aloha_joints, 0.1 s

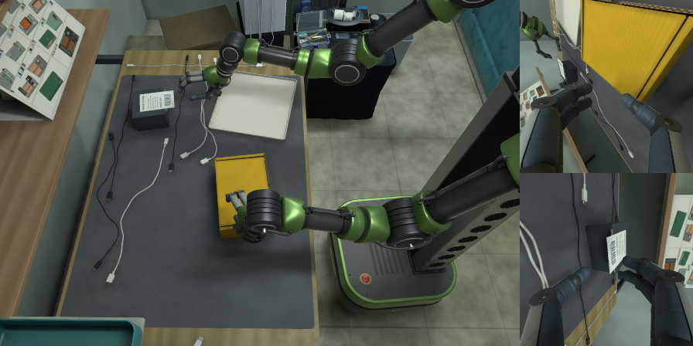R joints 17 30 66 8 -75 -22, 786 -371 897, 88 7 -47, 47 4 88, 45, tips 0 -32 146, 12 30 146, -12 30 147. L joints -2 21 93 5 -103 -68, 647 96 948, 33 -68 -65, -11 66 -74, 40, tips 0 29 145, 12 -28 147, -12 -27 147. Torso joints 637. Base. Camera 611 546 1890, -3 -51 -86, -100 8 -1
[-0.037, 0.369, 1.624, 0.095, -1.800, -1.191, 0.32, 0.000, 0.029, 0.145, 0.012, -0.028, 0.147, -0.012, -0.027, 0.147, 0.292, 0.519, 1.146, 0.140, -1.301, -0.381, 0.36, 0.000, -0.032, 0.146, 0.012, 0.030, 0.146, -0.012, 0.030, 0.147, 0.637, 0.000, 0.000, 0.000]

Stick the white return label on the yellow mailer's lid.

[-0.037, 0.369, 1.623, 0.095, -1.800, -1.191, 0.32, 0.000, 0.030, 0.145, 0.012, -0.028, 0.147, -0.012, -0.028, 0.147, 0.285, 0.550, 1.076, 0.139, -1.262, -0.379, 0.28, 0.000, -0.027, 0.146, 0.012, 0.025, 0.146, -0.012, 0.025, 0.147, 0.637, 0.000, 0.000, 0.000]
